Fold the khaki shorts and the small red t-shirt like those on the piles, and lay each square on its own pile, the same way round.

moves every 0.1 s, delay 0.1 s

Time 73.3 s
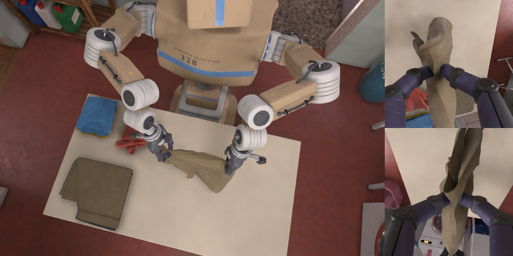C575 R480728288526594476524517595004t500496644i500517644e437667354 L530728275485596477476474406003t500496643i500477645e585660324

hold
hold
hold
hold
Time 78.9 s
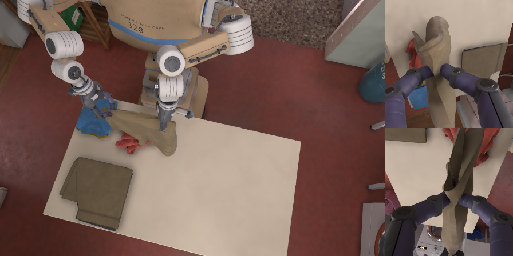C575 R422728327526594476524517595004t500496644i500517644e375667394 L472728314485596478476474406003t500496643i500477645e524660363

B500449500
B501443501
B501439501
B500434500
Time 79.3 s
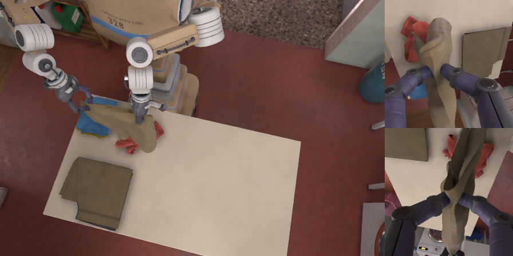C575 R402728332526594476525517595004t500496644i500517644e359667398 L453727319485596477476474406003t500496643i500477645e507660367

B499431500
B500432500
B500431500
B500434500
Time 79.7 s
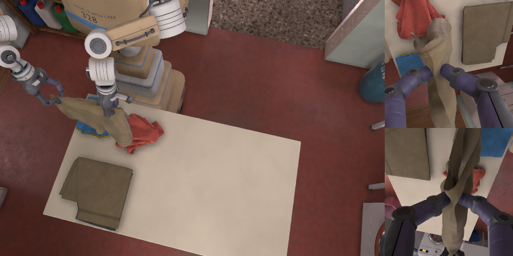C575 R374728339526594476524517595004t500496644i500517644e331667405 L425727326485596477476474406003t500496643i500477645e480660375

B500439500
B500444500
B500449500
B500459500
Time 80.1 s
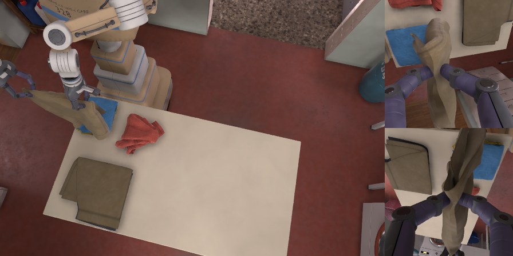C575 R345728346526594476524517595004t500496644i500517644e300667413 L395728333485596477476474406003t500496643i500477645e448660383

B500467500
B500476500
B500486500
B500494501
